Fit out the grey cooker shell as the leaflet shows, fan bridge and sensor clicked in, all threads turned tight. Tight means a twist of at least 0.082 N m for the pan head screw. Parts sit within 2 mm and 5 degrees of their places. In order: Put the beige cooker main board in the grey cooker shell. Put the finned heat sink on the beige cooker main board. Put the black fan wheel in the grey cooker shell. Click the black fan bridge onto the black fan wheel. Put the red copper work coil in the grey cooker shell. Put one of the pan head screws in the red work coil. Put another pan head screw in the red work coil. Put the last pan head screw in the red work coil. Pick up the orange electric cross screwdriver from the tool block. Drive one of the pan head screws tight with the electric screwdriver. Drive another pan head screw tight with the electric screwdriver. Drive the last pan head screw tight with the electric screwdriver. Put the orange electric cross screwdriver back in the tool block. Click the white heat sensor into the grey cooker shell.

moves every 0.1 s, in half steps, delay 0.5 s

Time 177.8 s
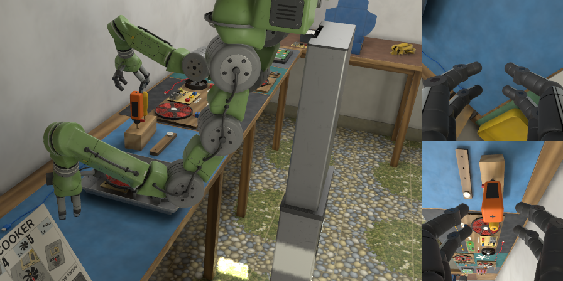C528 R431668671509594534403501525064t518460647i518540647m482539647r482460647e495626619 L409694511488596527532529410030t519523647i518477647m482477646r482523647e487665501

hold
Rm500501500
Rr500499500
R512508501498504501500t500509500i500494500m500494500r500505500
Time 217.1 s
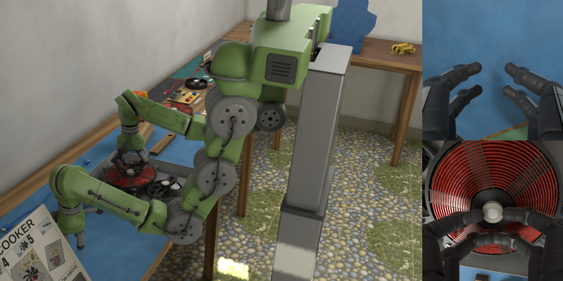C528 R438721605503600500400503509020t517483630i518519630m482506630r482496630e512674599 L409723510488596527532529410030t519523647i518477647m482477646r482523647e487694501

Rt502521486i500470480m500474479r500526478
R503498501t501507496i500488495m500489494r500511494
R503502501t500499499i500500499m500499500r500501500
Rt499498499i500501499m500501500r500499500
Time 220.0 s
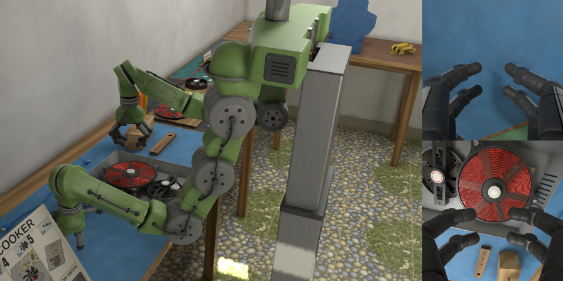C528 R439696605503600501400503509037t518473631i518527631m482526630r482474631e511656599 L409723510488596527532529410030t519523647i518477647m482477646r482523647e487695501

done
